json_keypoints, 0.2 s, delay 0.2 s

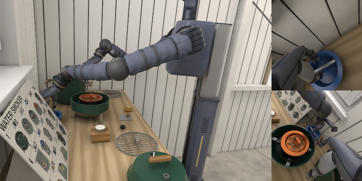R 559 -3 943, 0 0 -100, 68 74 0, 93, tips 15 -7 124, 24 100 126, 6 101 126, -10 40 63, -22 39 57. L 724 201 818, 0 0 -100, -92 -40 0, 35, tips 15 -22 124, 23 -72 126, 6 -71 125, -10 -40 66, -22 -39 59. Base. Camera 255 1116 1251, 3 -95 -30, -99 -6 8
{"right": {"points": [558.2, -2.8, 1062.7, 520.6, -44.5, 942.6, 596.7, 38.6, 942.8], "thumb": [14.8, -7.3, 124.1], "index": [23.6, 100.2, 125.8], "middle": [6.2, 100.6, 125.7], "ring": [-10.1, 39.7, 63.1], "little": [-21.8, 39.3, 56.8]}, "left": {"points": [724.4, 201.4, 938.5, 699.0, 190.3, 818.6, 749.2, 212.2, 818.4], "thumb": [15.3, -21.9, 124.1], "index": [23.4, -71.9, 125.7], "middle": [6.2, -71.5, 125.3], "ring": [-9.6, -40.0, 66.3], "little": [-21.6, -39.0, 59.2]}, "base": [0.0, 0.0, 0.000]}

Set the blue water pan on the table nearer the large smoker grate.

{"right": {"points": [582.8, -94.2, 1049.4, 570.3, -150.2, 929.1, 594.8, -36.9, 929.7], "thumb": [14.9, -12.1, 122.6], "index": [23.5, 106.1, 124.4], "middle": [6.1, 106.0, 125.5], "ring": [-10.1, 39.7, 66.2], "little": [-20.8, 39.2, 59.6]}, "left": {"points": [724.6, 201.8, 938.1, 699.1, 190.6, 818.2, 749.4, 212.6, 818.0], "thumb": [15.5, -21.8, 124.2], "index": [23.4, -72.0, 125.7], "middle": [6.2, -71.6, 125.3], "ring": [-9.7, -40.1, 65.5], "little": [-21.4, -39.1, 58.6]}, "base": [0.1, 0.0, 0.000]}
